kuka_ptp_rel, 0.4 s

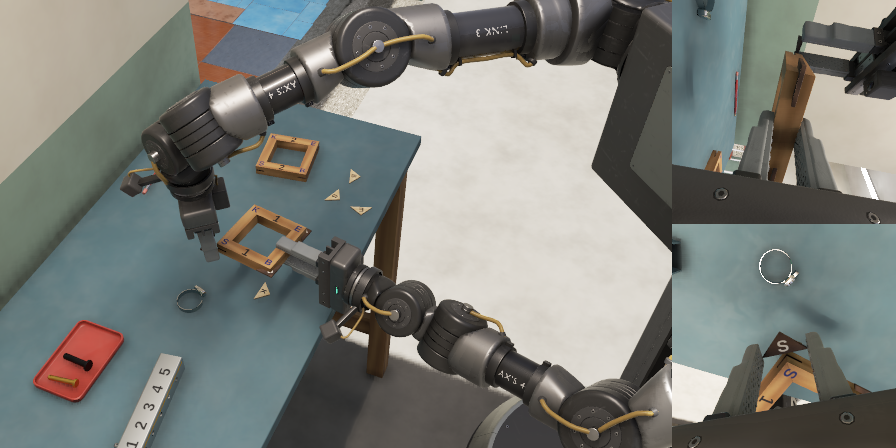R joints 97 10 -145 32 -68 52 -55, 680 -343 139, -8 2 -100, -15 -99 0, 38. L joints 40 -12 -73 63 13 -7 -56, 574 -294 124, 58 -81 -1, 0 -1 100, 19. Torso joints 759. Camera 814 457 1014, -27 -63 -73, -92 39 1

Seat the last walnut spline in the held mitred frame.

R: PTP_REL {A1 0.10, A2 0.19, A3 0.00, A4 0.33, A5 0.25, A6 -0.05, A7 0.21}
R: GRIP(28.7)
L: PTP_REL {A1 0.05, A2 -0.17, A3 0.00, A4 -0.28, A5 -0.03, A6 0.05, A7 0.00}
L: GRIP(0.0)
